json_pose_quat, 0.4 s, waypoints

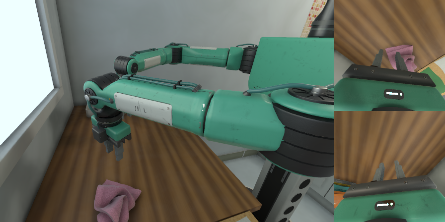R 686 -226 912, 4 0 -100, 81 58 3, 31. L 731 8 901, -4 -14 -99, -61 79 -9, 36. Base. Camera 710 420 1227, -28 -87 -41, -96 28 8
{"right": {"position": [0.686, -0.226, 0.912], "rotation": [0.016, 0.459, 0.888, 0.010], "gripper": 0.031}, "left": {"position": [0.731, 0.008, 0.901], "rotation": [0.041, 0.318, -0.945, 0.059], "gripper": 0.036}, "base": [0.000, 0.000, 0.000]}

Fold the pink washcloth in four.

{"right": {"position": [0.681, -0.214, 0.909], "rotation": [-0.024, 0.458, 0.886, 0.060]}, "left": {"position": [0.756, 0.026, 0.863], "rotation": [-0.033, 0.092, -0.995, 0.016]}}
